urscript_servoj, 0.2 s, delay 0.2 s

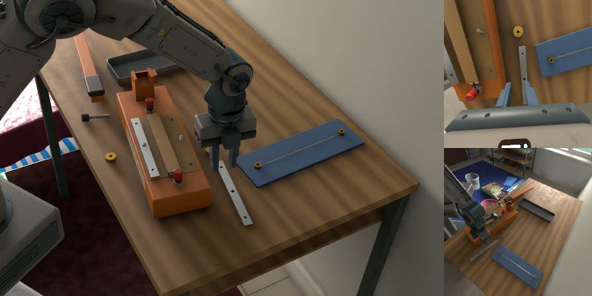R joints 63 32 27 106 -20 46 -76, 424 -346 85, 1 0 -100, 76 -65 1, 26. Torso joints 451. Base. Camera -326 -757 909, 64 36 -68, 52 -86 4
servoj([1.1038, 0.5572, 0.4672, 1.8505, -0.3432, 0.7975, -1.3211])
rq_move(194)
set_torso([0.451])
set_base([0.000, 0.000, 0.0000])

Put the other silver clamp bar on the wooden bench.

servoj([1.0561, 0.3349, 0.5371, 2.0856, -0.2500, 0.7691, -1.2275])
set_base([0.000, 0.000, 0.0003])
